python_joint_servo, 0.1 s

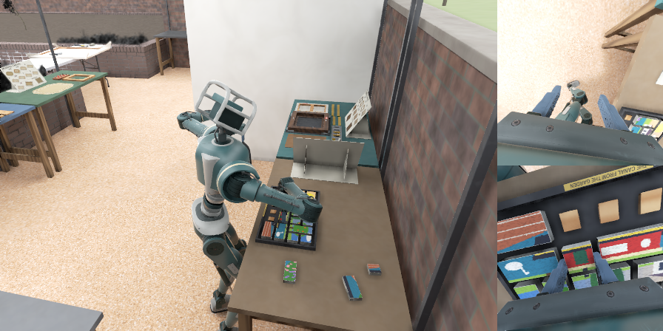R joints 73 32 -101 121 -112 81 119, 319 -82 858, -1 0 -100, 46 89 0, 49. L joints 87 122 -77 130 98 -97 -110, 200 478 1046, 1 0 -100, 88 -47 1, 70. Torso joints 427. Base. Camera -211 -1389 1983, 22 84 -50, 97 -26 -1
right.servo_j([1.280, 0.562, -1.756, 2.106, -1.953, 1.414, 2.077])
right.gripper.move(0.049)
left.servo_j([1.515, 2.135, -1.339, 2.267, 1.711, -1.686, -1.920])
left.gripper.move(0.070)
torso.move(0.427)
base.move(0.000, 0.000, 0.000)

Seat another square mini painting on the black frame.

right.servo_j([1.265, 0.560, -1.766, 2.093, -1.973, 1.401, 2.073])
right.gripper.move(0.041)
